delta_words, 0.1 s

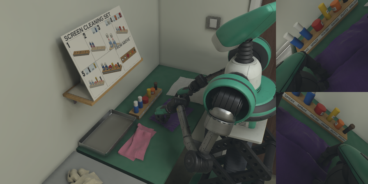R 217 1007 1282, 1 100 0, -83 0 56, 41, tips 15 19 124, 24 75 125, 6 75 125, -10 40 66, -21 39 60. L 90 1014 1143, -1 100 2, 75 2 -66, 3, tips 15 -35 124, 24 -49 125, 5 -56 122, -10 -43 56, -22 -42 51. Base. Camera 1029, -3 57 82, 100 5 0

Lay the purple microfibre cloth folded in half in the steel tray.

R left 1 close 6t500504500i500496500m500496500r500500500l500500500 L right 1 down 5 near 1 tipaway 0 close 3t502477491i496511495m500504498r500500500l501501501 B500500500
